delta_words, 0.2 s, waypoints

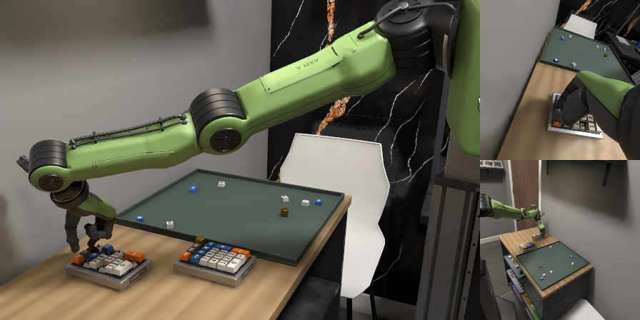R -301 449 855, -25 96 7, 63 11 77, 9, tips 15 29 124, 15 63 125, 6 43 74, -10 41 66. Base. Camera 500, 0 31 95, 100 -1 0

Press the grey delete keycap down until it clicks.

R left 1 up 16 near 1 tipaway 0 open 2t500500500i499505501m500500499r500500499 B500500500
